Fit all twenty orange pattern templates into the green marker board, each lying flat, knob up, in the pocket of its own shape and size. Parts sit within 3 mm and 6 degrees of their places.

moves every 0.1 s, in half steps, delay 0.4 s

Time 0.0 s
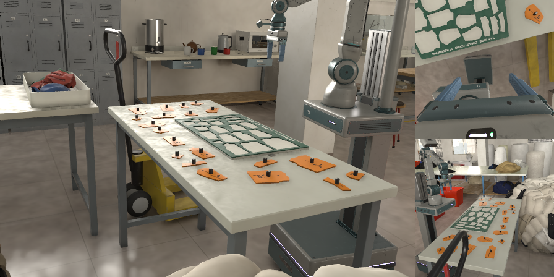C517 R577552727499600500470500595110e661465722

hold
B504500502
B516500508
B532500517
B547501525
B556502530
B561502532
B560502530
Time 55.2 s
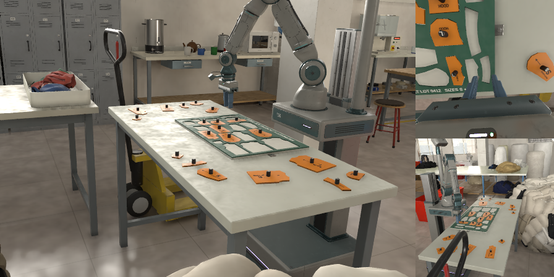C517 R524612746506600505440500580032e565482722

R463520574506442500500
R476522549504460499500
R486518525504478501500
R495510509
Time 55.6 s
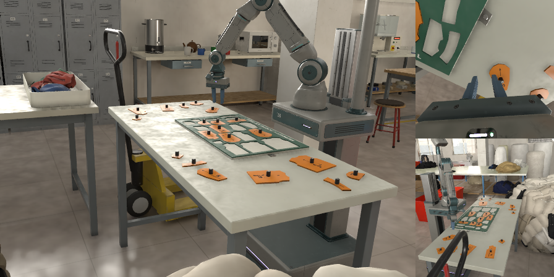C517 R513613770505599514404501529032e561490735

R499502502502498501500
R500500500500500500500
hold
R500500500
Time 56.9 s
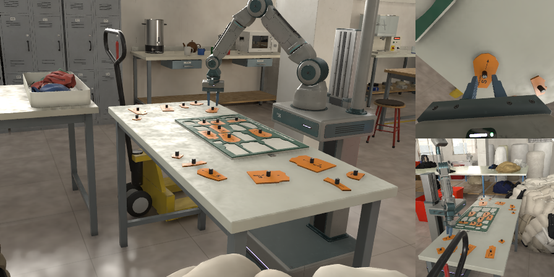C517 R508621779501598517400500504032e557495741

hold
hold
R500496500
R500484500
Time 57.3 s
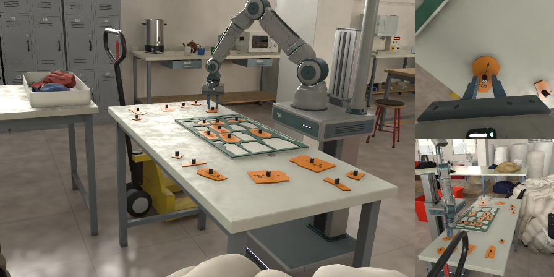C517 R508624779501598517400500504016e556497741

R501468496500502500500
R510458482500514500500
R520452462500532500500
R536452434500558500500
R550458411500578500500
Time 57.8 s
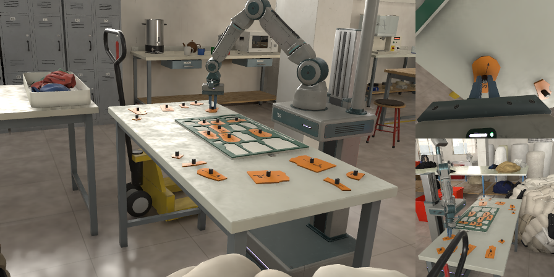C517 R508622779501598517400500504013e557495741

R556472396501592498500
R560484391501596498500
R561494389501598498500
R563496388500600500500
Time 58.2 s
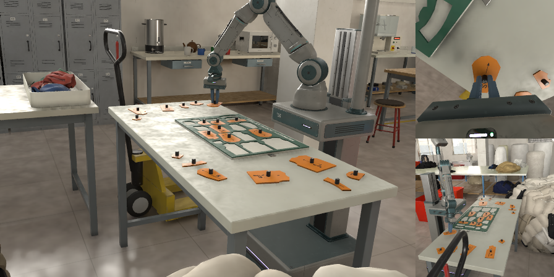C517 R512614772504599517403500526013e560489733

R561498387500600500500
R561502389500600500500
R561506389498600499500
R561506389498598499500
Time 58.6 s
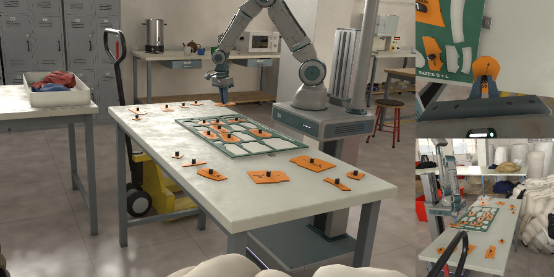C517 R524610751514598511439500579013e564482718

R557506394500592500500
R553510406500586500500
R543516426500570500500
R530522445498550499500
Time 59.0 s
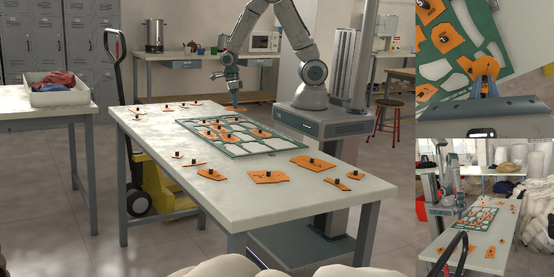C517 R537610728517599500505500600013e569478707

R517530468498530499500
R507532483500516500500
R504526495
R501520498
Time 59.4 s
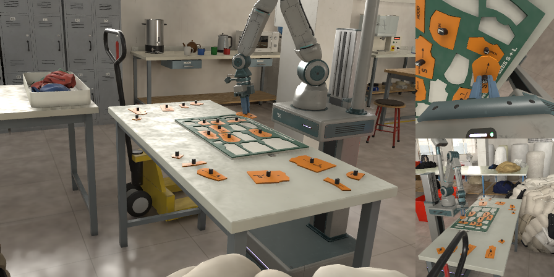C517 R547612709514599490560500580013e574475701

R500510500
hold
hold
hold
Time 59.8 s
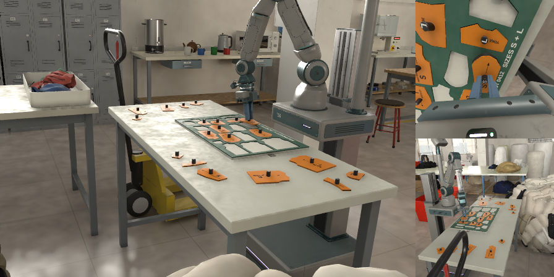C517 R550618704512598488571500570013e570477701

hold
R500504500
R500506500
R499510502
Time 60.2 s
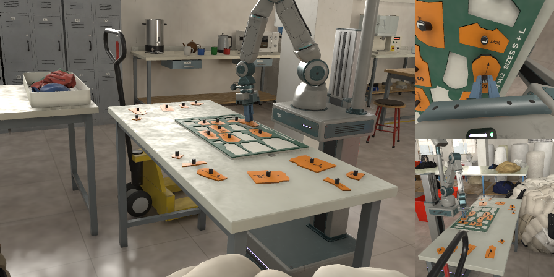C517 R550619704512599488571500570013e568478701

R499510502
R500508500
R500506500
hold
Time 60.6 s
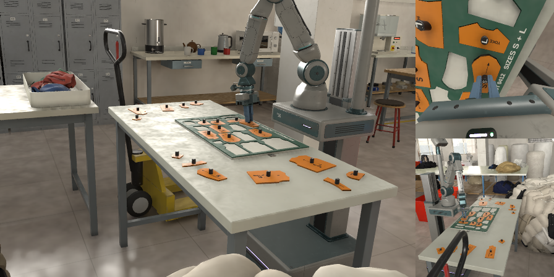C517 R550620704512599488571500570013e568478701

hold
hold
R500500500500500500511
hold
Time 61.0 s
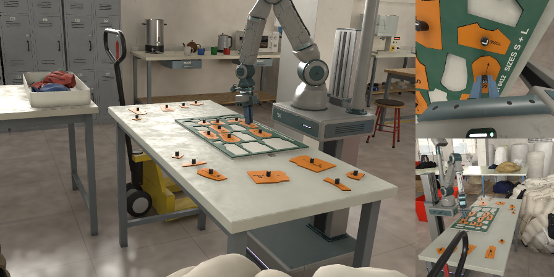C517 R550622704512599488571500570013e565480702

hold
hold
R501498498
R501484498
R497470503500500500508
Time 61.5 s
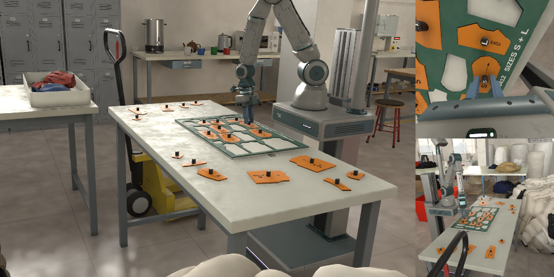C517 R550622704512599488571500570024e565480702

R486466518500496500500
R469470536502492501500
R445474560501484503500
R428476582503478503500
R414482598503474503500
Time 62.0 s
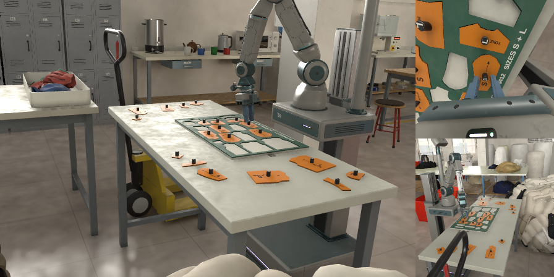C517 R550619704512599488571500570032e569478701

R409488605503474503500
R407492607503474505500
R409494607504472506500
R408496605504472506500
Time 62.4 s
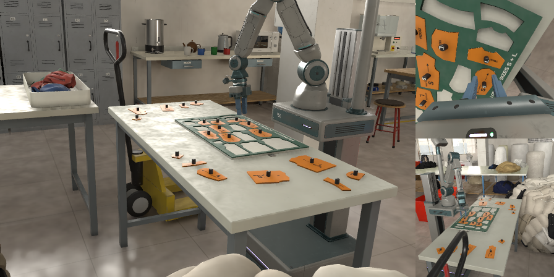C517 R540613715512599490563500577032e569477703

R408498605502472507500
R408500605502474507500
R409502605502474507500
R408504605502472507500
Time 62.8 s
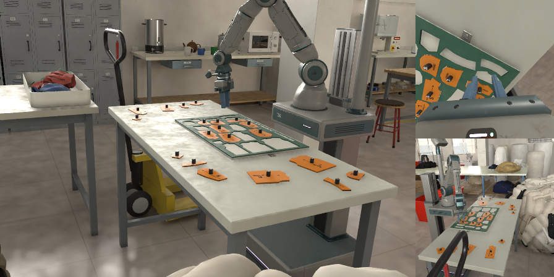C517 R519611739510599495545500589032e558485713

R408506605502472507500
R408508605502472507500
R408510603502474507500
R412512598502474507500
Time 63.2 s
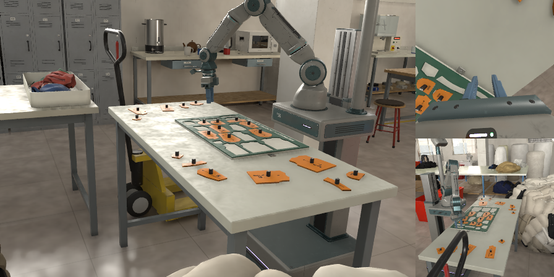C517 R500611761507600498528500596032e549496725

R418514591502476507500
R435518572501482504500
R452524552501488504500
R471520531501492504500
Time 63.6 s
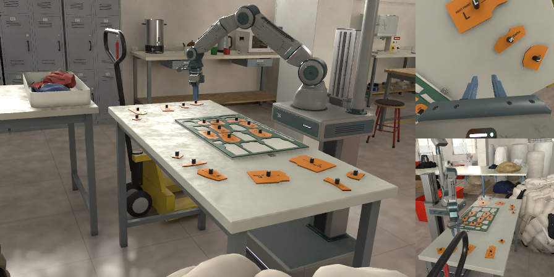C517 R484612779504600499511500599032e543508735

R485514514
hold
R498502499500500500500
hold
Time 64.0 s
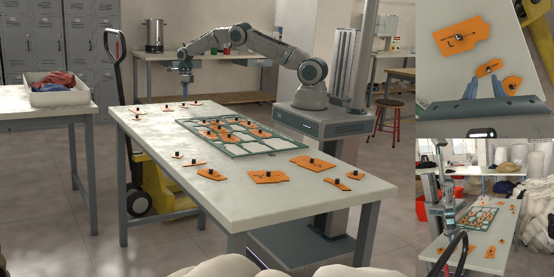C517 R471616795501600500498500600032e538528747

hold
R500500500
R500506500
R502516501
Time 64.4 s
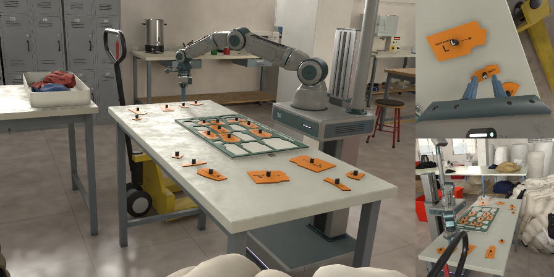C517 R469618797500600500496500600032e537532748

R503526499
R503528499
R501524498
R500514500
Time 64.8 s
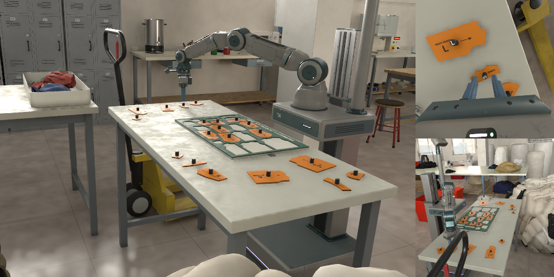C517 R469619797500600500496500600032e537532748

R500506500500500500468
hold
hold
hold
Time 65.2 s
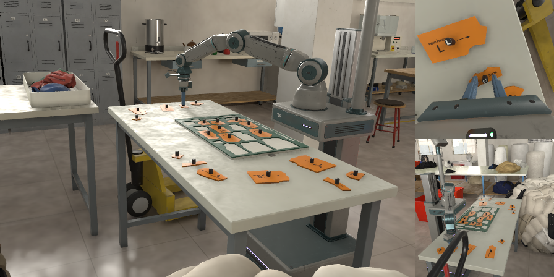C517 R469624796500600500496500600032e537534749

R500492500
R500478500
R509462492500506500500
R522452478500516500500
R544450455500530500500
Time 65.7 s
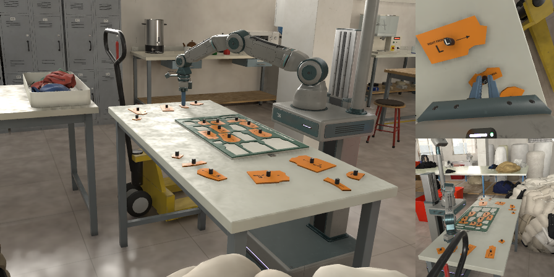C517 R469624796500600500496500600013e536535749

R566452433500544500500e526384433
R582462415500556500500e534382421
R591476405500562500500
R594490402501566498500
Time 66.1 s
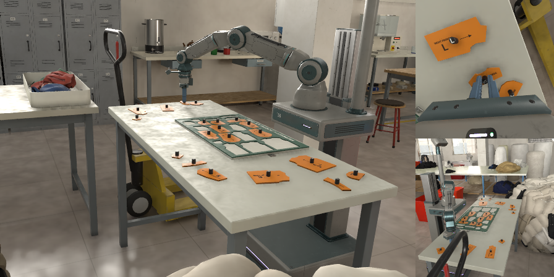C517 R472616794500600500503500600013e539522744

R596494403499566497500
R595498400499566497500
R594500402498566499500
R594504402500566500500
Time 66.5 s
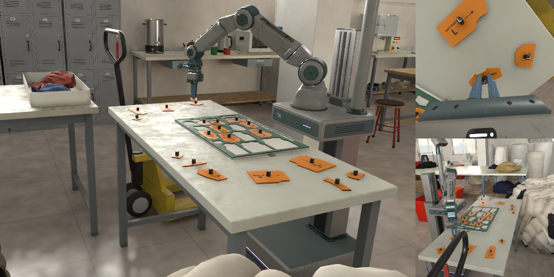C517 R488610777499600500541500591013e547500728

R594506402501566498500
R591508405501564498500
R585510412498560499500
R573514425498552499500
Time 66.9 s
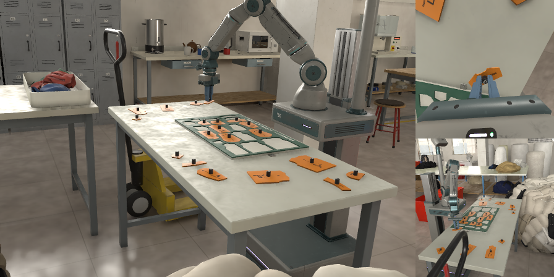C517 R505610760499600500574500567013e553490718

R556520442500540500500
R538528462501526498500
R521532480501514498500
R509530492
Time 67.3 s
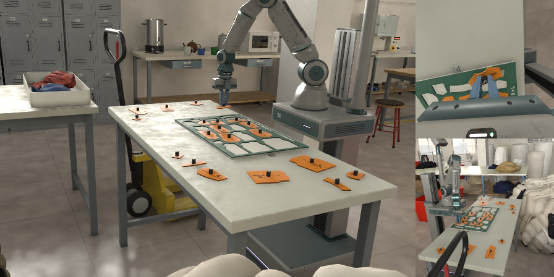C517 R525611739499600500597501524013e564480704

R501524498
R498514499
R500506500
hold
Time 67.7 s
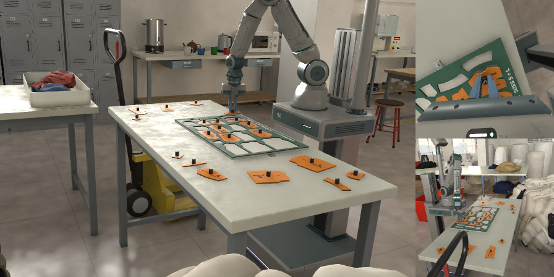C517 R532616732500600500600500508013e563481701

R500500500
hold
hold
hold
